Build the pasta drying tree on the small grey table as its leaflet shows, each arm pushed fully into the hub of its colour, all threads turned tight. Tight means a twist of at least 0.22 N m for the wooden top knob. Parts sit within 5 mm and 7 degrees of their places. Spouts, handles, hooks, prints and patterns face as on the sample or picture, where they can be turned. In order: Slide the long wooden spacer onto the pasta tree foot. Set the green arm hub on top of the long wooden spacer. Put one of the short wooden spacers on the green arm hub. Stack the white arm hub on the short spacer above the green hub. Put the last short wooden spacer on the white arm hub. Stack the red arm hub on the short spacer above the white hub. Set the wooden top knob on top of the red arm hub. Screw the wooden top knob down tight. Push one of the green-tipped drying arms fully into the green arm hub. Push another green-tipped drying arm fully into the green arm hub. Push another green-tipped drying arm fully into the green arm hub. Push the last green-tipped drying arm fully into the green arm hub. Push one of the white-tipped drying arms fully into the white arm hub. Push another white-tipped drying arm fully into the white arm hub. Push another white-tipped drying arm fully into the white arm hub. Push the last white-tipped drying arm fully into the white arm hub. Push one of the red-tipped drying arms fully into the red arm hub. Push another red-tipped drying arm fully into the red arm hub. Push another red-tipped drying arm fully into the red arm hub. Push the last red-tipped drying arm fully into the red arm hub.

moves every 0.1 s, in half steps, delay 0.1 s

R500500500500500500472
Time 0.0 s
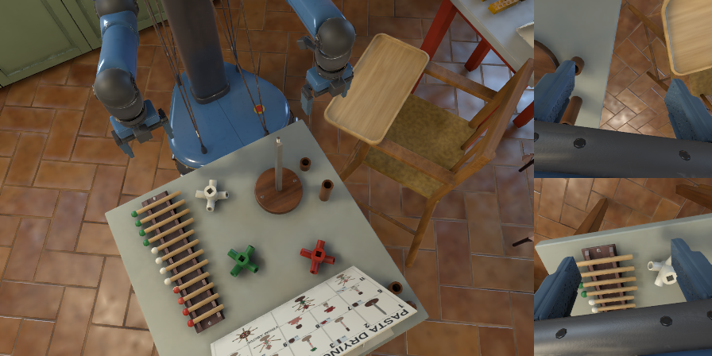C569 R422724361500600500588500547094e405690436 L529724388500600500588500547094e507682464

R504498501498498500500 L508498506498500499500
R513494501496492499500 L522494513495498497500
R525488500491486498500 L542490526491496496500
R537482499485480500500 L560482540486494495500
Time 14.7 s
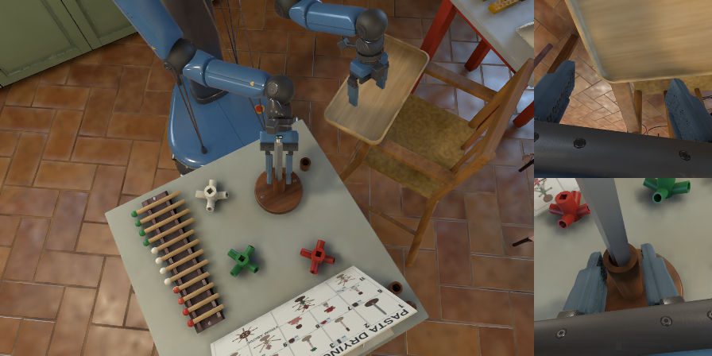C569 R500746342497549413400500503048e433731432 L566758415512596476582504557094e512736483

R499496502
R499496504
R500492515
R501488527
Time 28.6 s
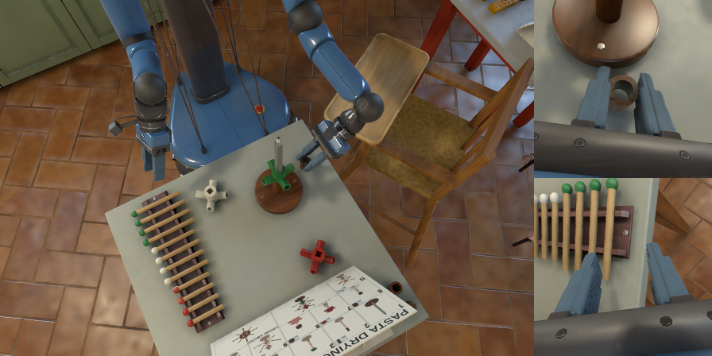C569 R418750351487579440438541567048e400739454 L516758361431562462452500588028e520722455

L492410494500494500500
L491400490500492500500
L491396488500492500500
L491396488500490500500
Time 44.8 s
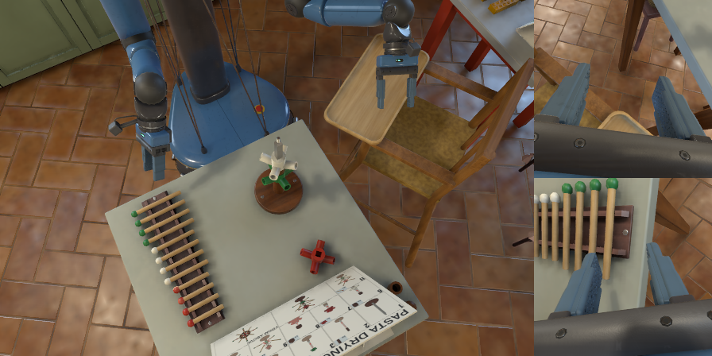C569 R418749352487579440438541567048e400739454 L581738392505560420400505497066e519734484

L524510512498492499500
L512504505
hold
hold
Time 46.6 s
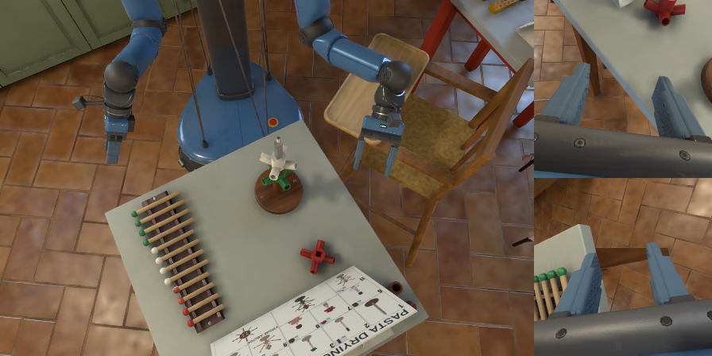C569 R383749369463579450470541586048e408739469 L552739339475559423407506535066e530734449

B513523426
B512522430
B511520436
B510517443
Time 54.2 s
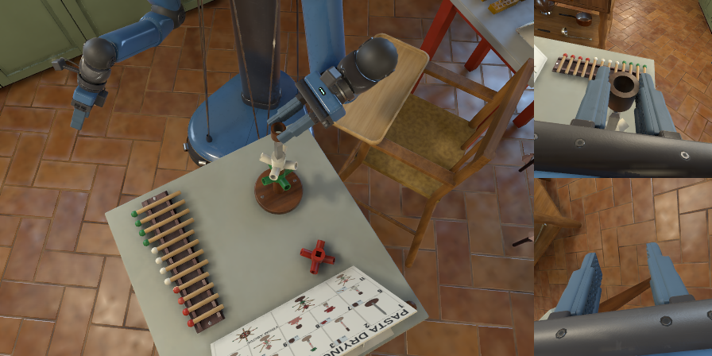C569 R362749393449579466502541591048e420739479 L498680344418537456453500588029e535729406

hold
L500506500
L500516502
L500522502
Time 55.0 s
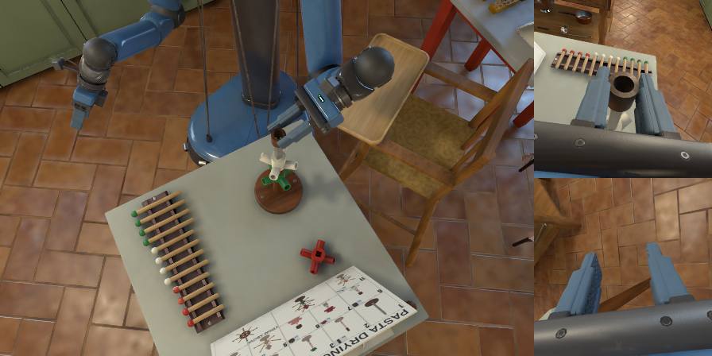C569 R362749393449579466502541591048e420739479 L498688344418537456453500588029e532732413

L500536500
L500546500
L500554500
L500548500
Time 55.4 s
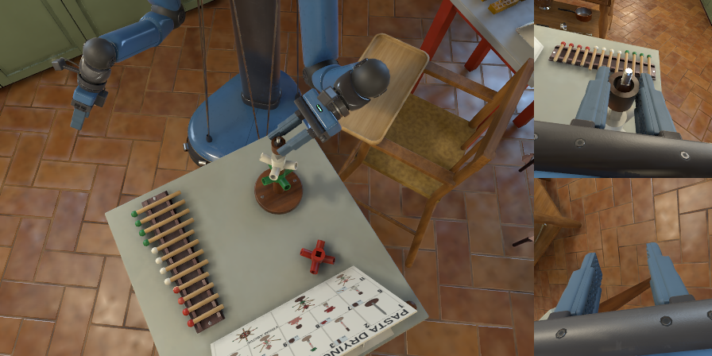C569 R362749393449579466502541591048e420739479 L498698344418536456453500588029e530735421

L500538500
L500528500
L500518500
L500508500
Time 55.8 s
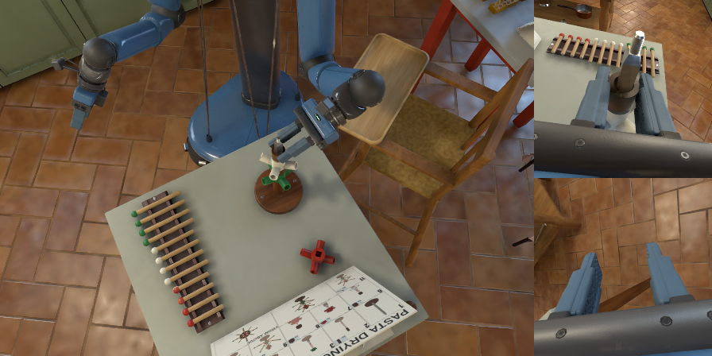C569 R362749393449579466502541591048e420739479 L498704344418536456453500588029e528736426

hold
hold
L500500500500500500519
L500498500
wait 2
L502498501
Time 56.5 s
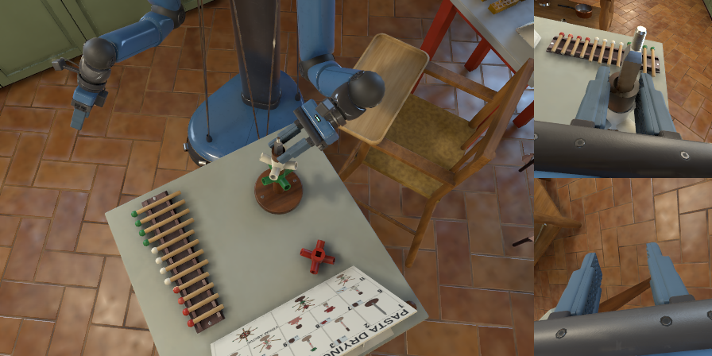C569 R362749393449579466502541591048e420739479 L498705343418536456453500588033e528736426

L505498503
L512492507
L524488512
L537484515502498500500
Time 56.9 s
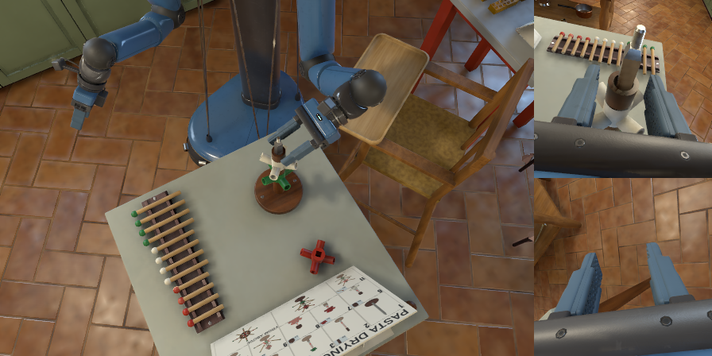C569 R362749393449579466502541591048e420739479 L500703345418536456453500588048e529736426

L549484512502496500500
L557494496503490497500
L564508475505482495500
L564522451506474492500
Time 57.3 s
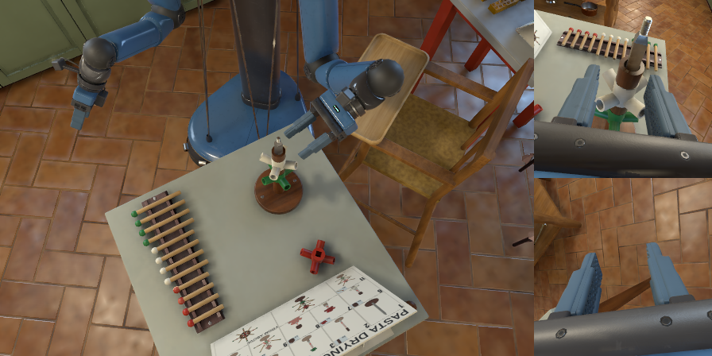C569 R362749393449579466502541591048e420739479 L511702345421539452447499585048e533735424

L559534433506468492518
L547548424504464493500
L532560422503462495500
L517572423500462498500
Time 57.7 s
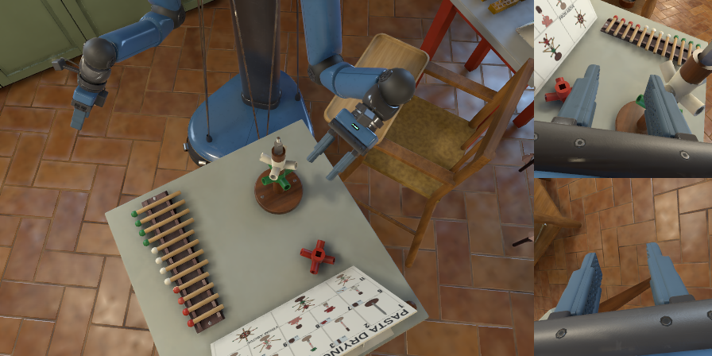C569 R362749393449579466502541591048e420739479 L523710330437544436428499570055e533735423

L508578426498462499500
L502582429496462499500
L501582430494464501500
L498582435493468504500
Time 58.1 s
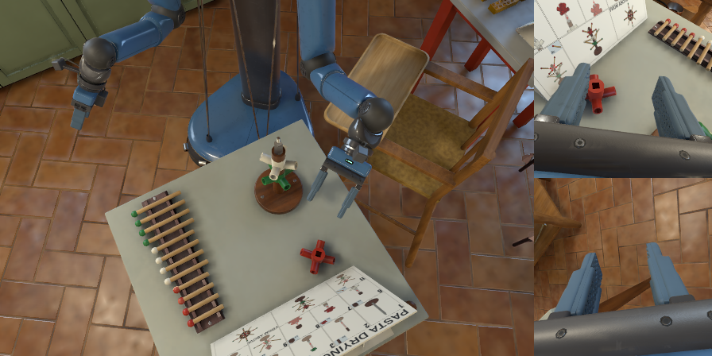C569 R362749393449579466502541591048e420739479 L525727314457543421412500548066e527737429

L497578441490472502500
L496566453492480502500
L493554467496486501500
L495538479498492500500
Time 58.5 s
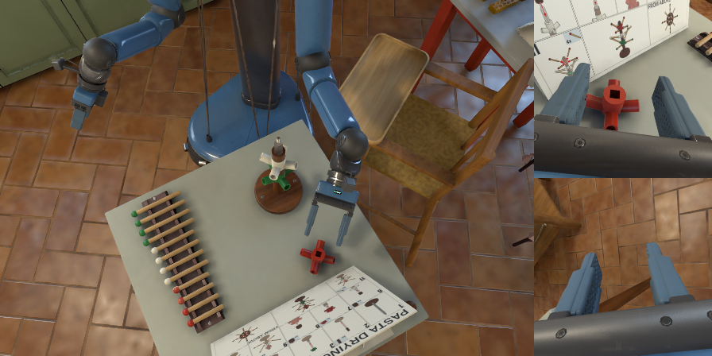C569 R362749393449579466502541591048e420739479 L525743302471538412405500531066e525737430

L498524490
L499512496
hold
hold
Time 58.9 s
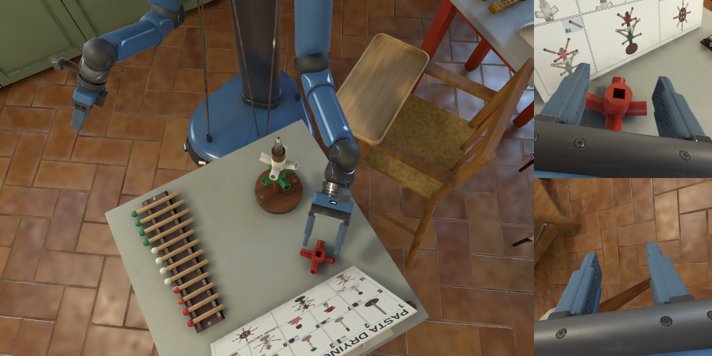C569 R362749393449579466502541591048e420739479 L524748299473538411404500529066e525737429

hold
L498508499500500500482
L497518495
L497526488
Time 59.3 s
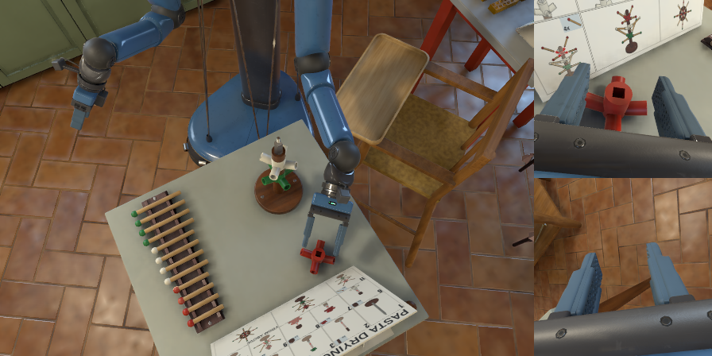C569 R362749393449579466502541591048e420739479 L524750299473538411404500529066e525737429

L497530486
L498524490
L499516496500500500479
L500508498
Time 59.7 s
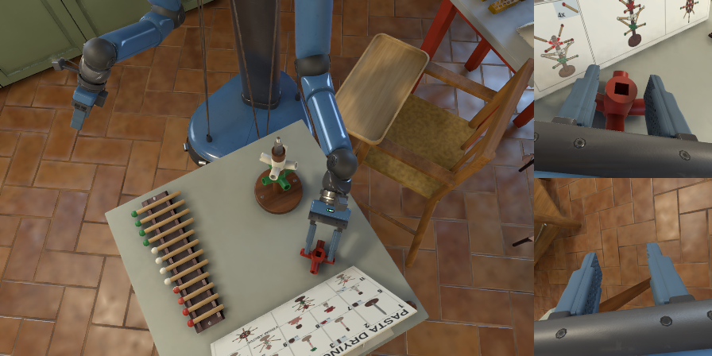C569 R362749393449579466502541591048e420739479 L523755297473538411404500529034e525737427

hold
hold
hold
L500488500500500500495
L498472500
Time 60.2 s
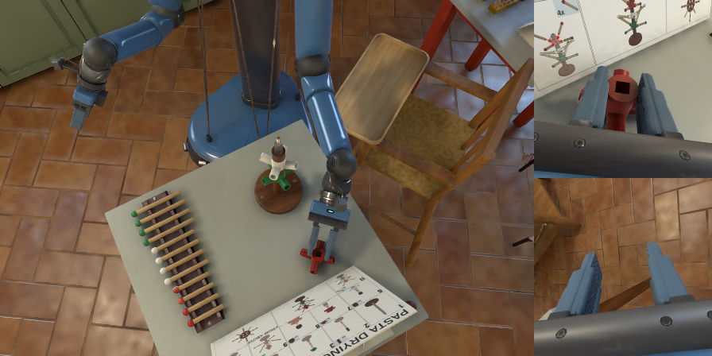C569 R362749393449579466502541591048e420739479 L523755297473538411404500529031e525737427

L495448505500502500500
L489428515502508500500
L484412525504514499500
L479404530506520499500
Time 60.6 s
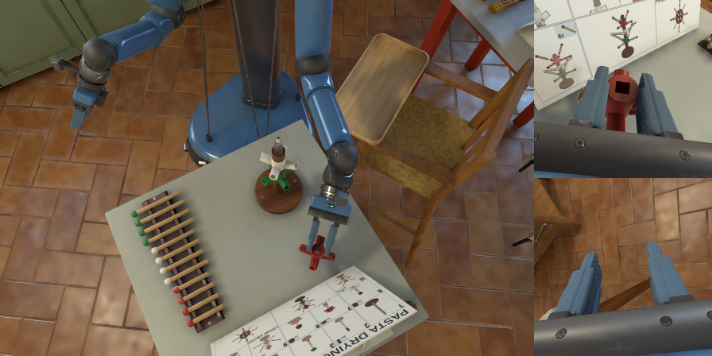C569 R362749393449579466502541591048e420739479 L521742299470539413406500533031e525737427

L477402533506522499500
L477400533503524497500
L477400531501526498500
L478400528502526500500
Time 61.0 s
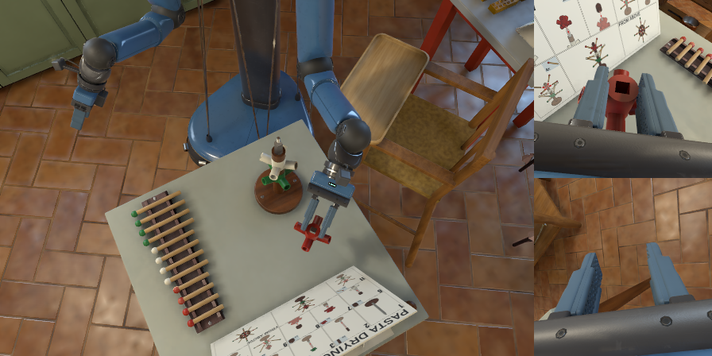C569 R362749393449579466502541591048e420739479 L517721306457542420412501548031e528735420

L479398530500526500500
L477398533499526502500
L476398535499528502500
L474398536497528503500
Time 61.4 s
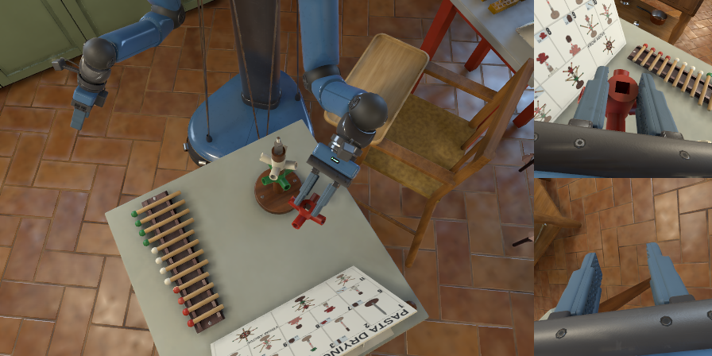C569 R362749393449579466502541591048e420739479 L512699313442542430423500564031e532730407

L473398538495528503500
L472404544495528505500
L472416553495528505500
L472434561495526505500
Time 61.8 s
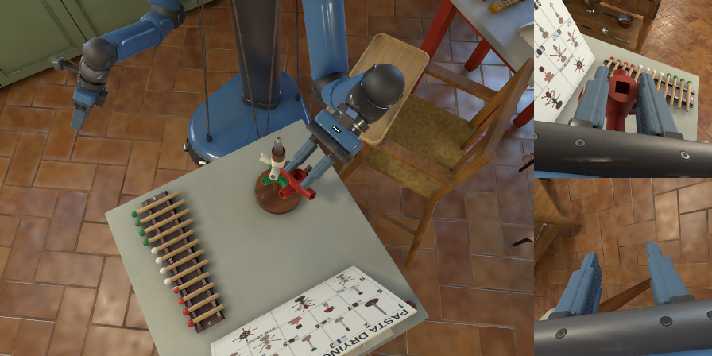C569 R362749393449579466502541591048e420739479 L506678322428538442438501578031e537722396

L473456571497522503500
L472476577500518502500
L478496568502514500500
L484512552504512499500
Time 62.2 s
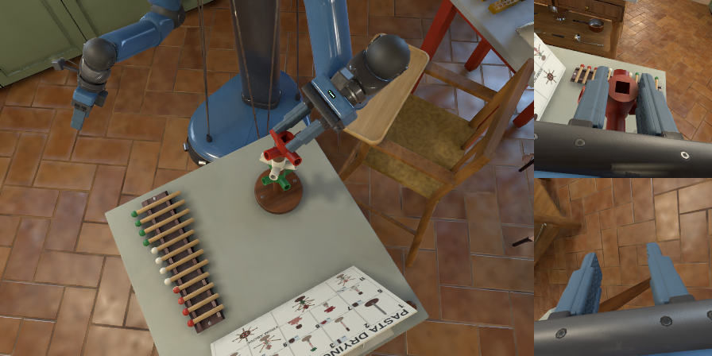C569 R362749393449579466502541591048e420739479 L500670338419536453450501587031e538722396

L491520531
L495520514
hold
hold
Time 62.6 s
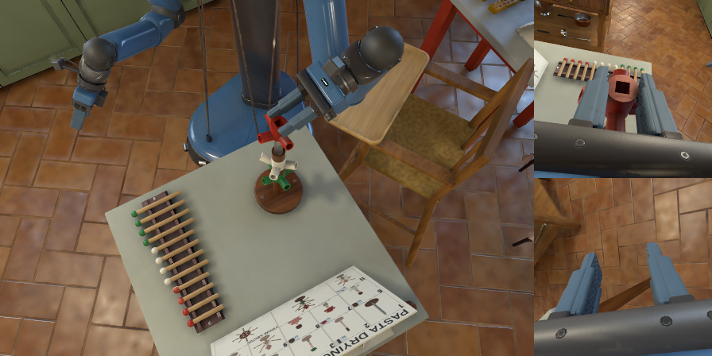C569 R362749393449579466502541591048e420739479 L498674344418537457454500589031e537725400

hold
L500508500
L500516500500502500500
L500522500
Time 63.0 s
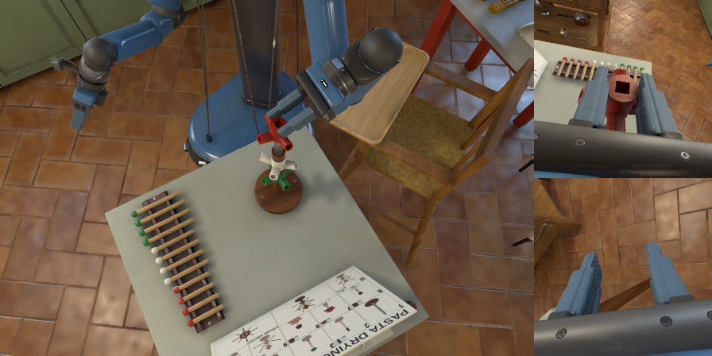C569 R362749393449579466502541591048e420739479 L498675344418537457454500589031e536726401

L500524502
L500526502
L500528500
L500530500
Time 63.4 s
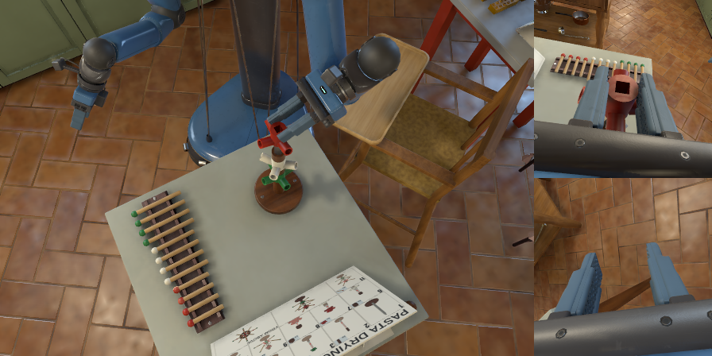C569 R362749393449579466502541591048e420739479 L498681344417537458455500589031e535729406

L500534500
L500534500
L500532500
L500526500
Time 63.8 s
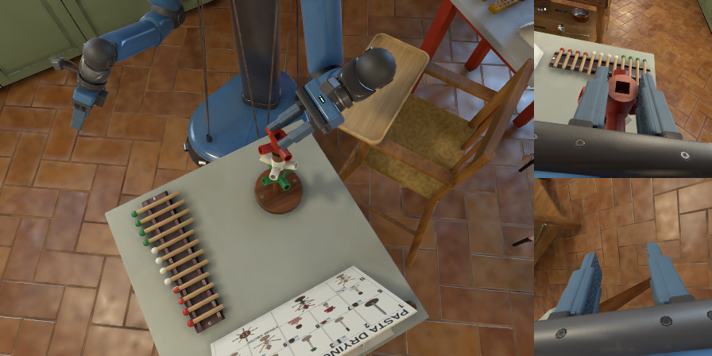C569 R362749393449579466502541591048e420739479 L498688344417537458455500589031e533732413

L500518502
L500510502
L500502500
hold
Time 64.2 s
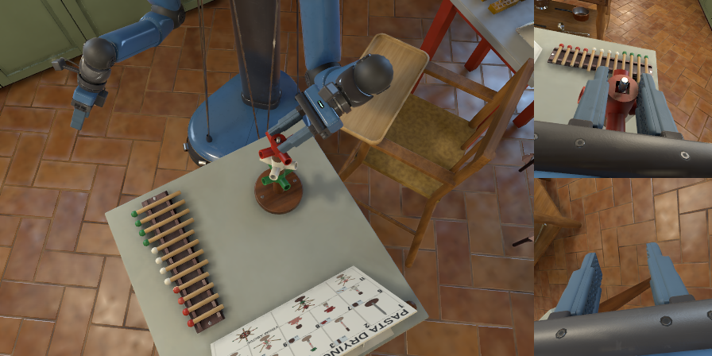C569 R362749393449579466502541591048e420739479 L498691344417537458454500589031e532733415

hold
L500500500502500500517
hold
L500498500500500500500
L500498500
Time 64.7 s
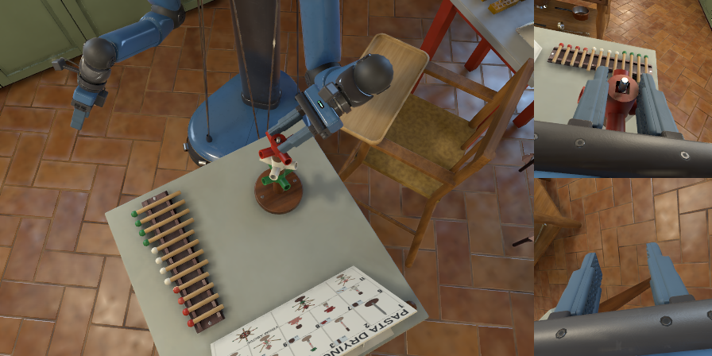C569 R362750393449579466502541591048e420739479 L498691344417538458454500589045e532733415

hold
L505496503
L514492507
L523488511
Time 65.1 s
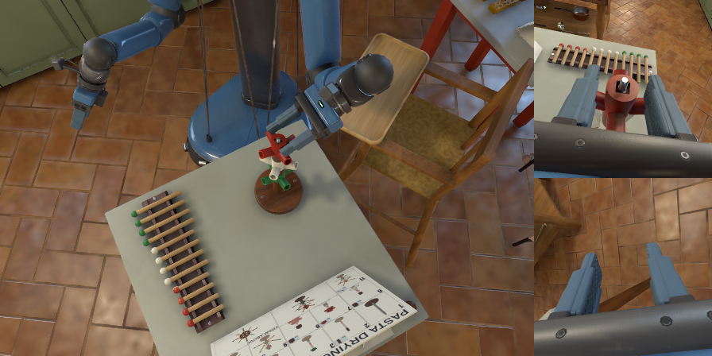C569 R362749393449579466502541591048e420739479 L499691344417537458454500589048e533732414

L534482512500498500500
L545478505500496500500
L554480484502488500500
L560488460502482500500
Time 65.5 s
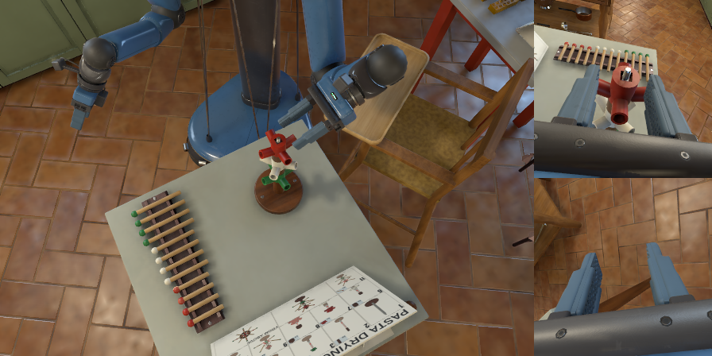C569 R362749393449579466502541591048e420739479 L507687345419537455452500588048e538731411

L563506440504476499500
L567524429505472497500
L568544429505472495500
L568560433506474492512
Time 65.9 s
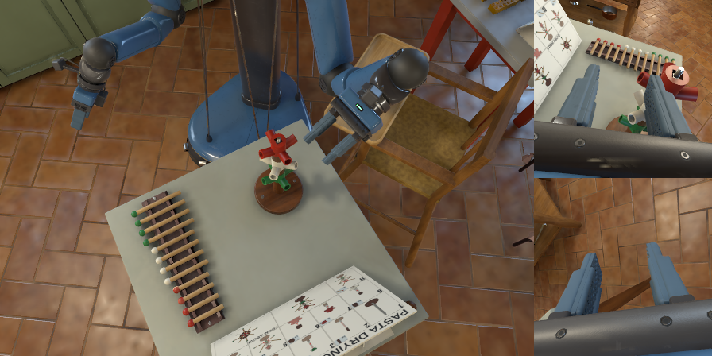C569 R362749393449579466502541591048e420739479 L522689332429540443437498577048e541729409

L567568438506474492500
L565570438504472493500
L565570438504472493500
L564568436504472493500
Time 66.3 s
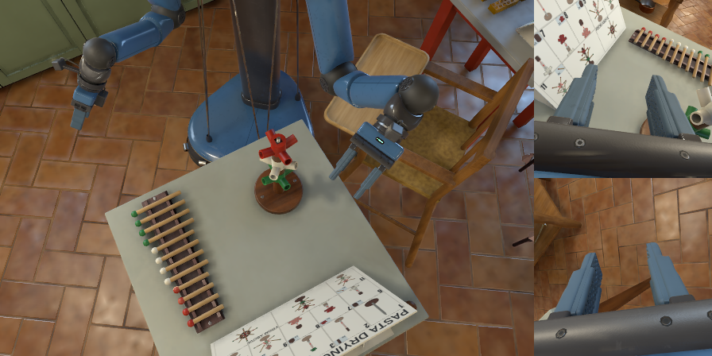C569 R362749393449579466502541591048e420739479 L536704318443546432423498563060e541729411

L566566434501470496500
L566564434499470496500
L568564435500470498500
L568562435498470499500
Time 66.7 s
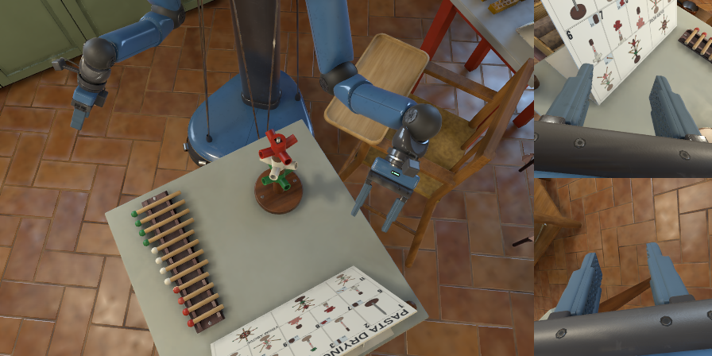C569 R362749393449579466502541591048e420739479 L551718303460549422411500546060e541729410

L566564436496470499500
L564564434494472500500
L561564433492472500500
L557564432492472500500
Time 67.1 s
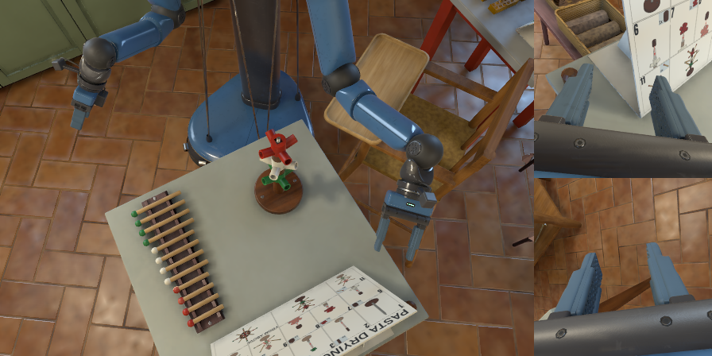C569 R362749393449579466502541591048e420739479 L565732289477546414403501526060e543727406

L549562432492472500500
L541556434490476502500
L527552446490482502500
L517544461494486501500
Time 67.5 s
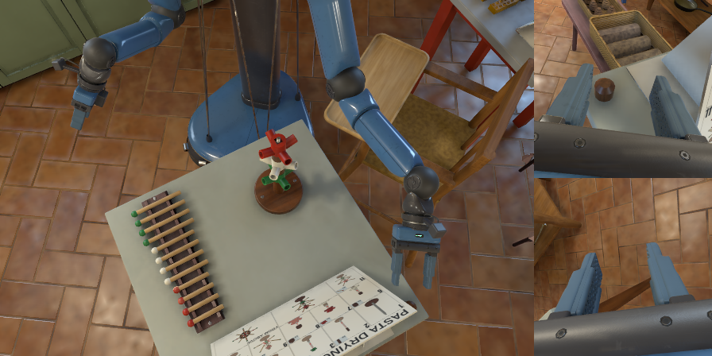C569 R362749393449579466502541591048e420739479 L576745274493539408400500508060e545722399

L508534475
L502522485498496499500
hold
L500502500500500500500
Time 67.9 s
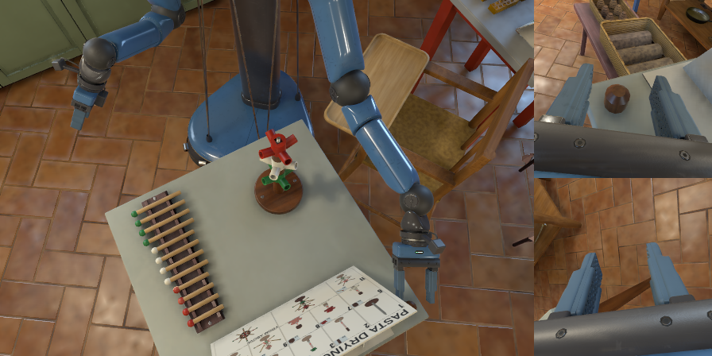C569 R362749393449579466502541591048e420739479 L577752269497537407400500503060e545720395

hold
L500500500
L500502498500500500488
L499512494
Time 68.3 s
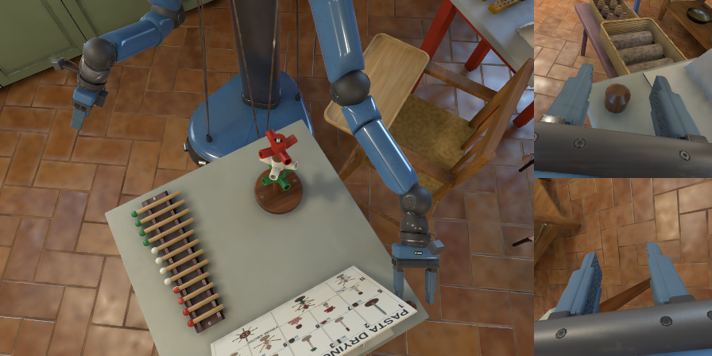C569 R362749393449579466502541591048e420739479 L577752269497537407400500503060e546719395

L500524492
L499534488
L500538484
L500532485
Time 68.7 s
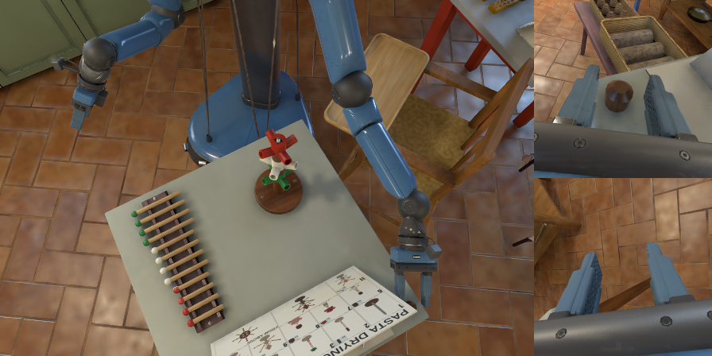C569 R362749393449579466502541591048e420739479 L577758266497537407400500503048e547715390

L500522492500500500478
L499512496
hold
hold
